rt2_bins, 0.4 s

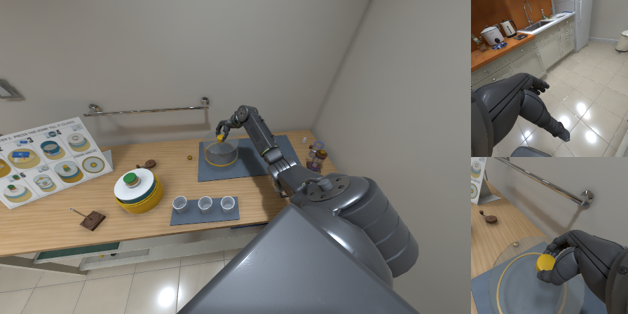R 618 -377 177, 5 42 -91, 99 -11 0, 29, tips 12 16 104, 20 56 105, 4 58 105, -9 36 47, -18 35 42. L 340 360 265, 36 20 -91, 59 -81 5, 81, tips 13 10 103, 18 -89 104, 3 -90 105, -11 -90 102, -24 -88 86. Base. Head -40 49. Camera 114 -51 703, 50 -42 -75, -64 -77 0

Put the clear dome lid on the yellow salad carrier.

0 140 158 141 126 128 132 209 128 128 128 128 128 128 128 128 128 128 128 128 128 128 128 128 128 128 128 128 128 0 128 128 128 128 128 128 128 128 128 128 128 128 128 128 128 128 128 128 128 128
